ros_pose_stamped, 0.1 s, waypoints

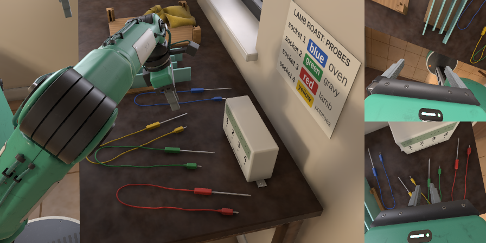R 559 -64 178, 27 -11 -96, -31 -95 2, 24. L 372 384 287, 0 0 -100, 0 -100 0, 110. Camera 311 -709 748, 28 68 -68, 92 -39 0
right_pose: {position: {x: 0.5585, y: -0.0638, z: 0.1778}, orientation: {x: 0.977, y: -0.154, z: 0.143, w: 0.033}}
right_gripper: {position: 0.0241}
left_pose: {position: {x: 0.3720, y: 0.3836, z: 0.2874}, orientation: {x: 1.000, y: 0.000, z: -0.001, w: 0.001}}
left_gripper: {position: 0.1100}

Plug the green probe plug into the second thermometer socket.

right_pose: {position: {x: 0.5590, y: -0.1236, z: 0.1058}, orientation: {x: 0.959, y: -0.205, z: 0.188, w: 0.044}}
left_pose: {position: {x: 0.3726, y: 0.3830, z: 0.2873}, orientation: {x: 1.000, y: 0.002, z: -0.001, w: 0.001}}
